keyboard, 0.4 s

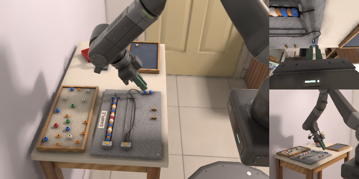R 27 596 705, 54 84 3, -6 0 100, 9. Base. Camera 637, 0 66 75, 100 0 0

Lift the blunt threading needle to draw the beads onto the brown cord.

> d5 r3 w1 k1 j21
